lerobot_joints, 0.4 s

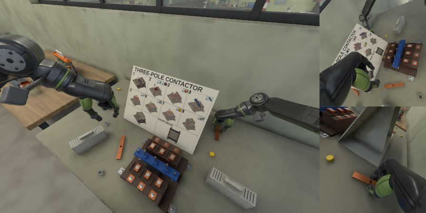R joints 88 51 -110 72 140 -60 -67, 495 -261 14, -22 10 -97, 33 95 2, 6, tips 16 30 123, 16 58 125, 6 44 67, -10 40 59, -21 39 54. L joints 99 74 -72 127 115 -73 -10, 338 198 252, 1 1 -100, -39 92 0, 18, tips 15 -24 125, 15 -70 126, 7 -43 74, -10 -40 66, -21 -39 59. Torso joints 413. Base. Camera 104 8 535, 72 7 -70, 9 -100 0
{"right_j1.pos": 87.6, "right_j2.pos": 51.4, "right_j3.pos": -110.5, "right_j4.pos": 71.6, "right_j5.pos": 140.0, "right_j6.pos": -60.1, "right_j7.pos": -67.1, "right_grip.pos": 6, "right_thumb_x.pos": 15.5, "right_thumb_y.pos": 30.2, "right_thumb_z.pos": 123.2, "right_index_x.pos": 15.9, "right_index_y.pos": 57.8, "right_index_z.pos": 124.9, "right_middle_x.pos": 6.4, "right_middle_y.pos": 44.2, "right_middle_z.pos": 67.2, "right_ring_x.pos": -9.5, "right_ring_y.pos": 40.0, "right_ring_z.pos": 59.1, "right_little_x.pos": -21.0, "right_little_y.pos": 39.3, "right_little_z.pos": 53.7, "left_j1.pos": 99.4, "left_j2.pos": 74.0, "left_j3.pos": -72.0, "left_j4.pos": 127.4, "left_j5.pos": 115.1, "left_j6.pos": -73.0, "left_j7.pos": -10.0, "left_grip.pos": 19, "left_thumb_x.pos": 15.2, "left_thumb_y.pos": -23.6, "left_thumb_z.pos": 124.7, "left_index_x.pos": 15.1, "left_index_y.pos": -70.4, "left_index_z.pos": 125.6, "left_middle_x.pos": 6.6, "left_middle_y.pos": -43.4, "left_middle_z.pos": 73.9, "left_ring_x.pos": -9.9, "left_ring_y.pos": -40.1, "left_ring_z.pos": 66.1, "left_little_x.pos": -21.3, "left_little_y.pos": -39.1, "left_little_z.pos": 59.4, "t1.pos": 412.5, "forward.pos": 0.0, "left.pos": 0.0, "turn_left.pos": 0.0}

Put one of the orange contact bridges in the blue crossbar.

{"right_j1.pos": 96.7, "right_j2.pos": 61.4, "right_j3.pos": -114.3, "right_j4.pos": 94.5, "right_j5.pos": 133.0, "right_j6.pos": -53.4, "right_j7.pos": -53.0, "right_grip.pos": 0, "right_thumb_x.pos": 16.4, "right_thumb_y.pos": 41.2, "right_thumb_z.pos": 120.3, "right_index_x.pos": 17.9, "right_index_y.pos": 45.9, "right_index_z.pos": 121.0, "right_middle_x.pos": 6.5, "right_middle_y.pos": 44.2, "right_middle_z.pos": 63.2, "right_ring_x.pos": -10.5, "right_ring_y.pos": 41.2, "right_ring_z.pos": 56.8, "right_little_x.pos": -21.0, "right_little_y.pos": 40.3, "right_little_z.pos": 51.7, "left_j1.pos": 99.5, "left_j2.pos": 74.1, "left_j3.pos": -71.9, "left_j4.pos": 127.6, "left_j5.pos": 115.2, "left_j6.pos": -73.0, "left_j7.pos": -9.9, "left_grip.pos": 19, "left_thumb_x.pos": 15.2, "left_thumb_y.pos": -23.5, "left_thumb_z.pos": 124.7, "left_index_x.pos": 14.9, "left_index_y.pos": -70.1, "left_index_z.pos": 125.6, "left_middle_x.pos": 6.6, "left_middle_y.pos": -43.4, "left_middle_z.pos": 74.0, "left_ring_x.pos": -9.9, "left_ring_y.pos": -40.1, "left_ring_z.pos": 66.2, "left_little_x.pos": -21.3, "left_little_y.pos": -39.3, "left_little_z.pos": 59.6, "t1.pos": 412.5, "forward.pos": 0.1, "left.pos": 0.0, "turn_left.pos": 0.0}
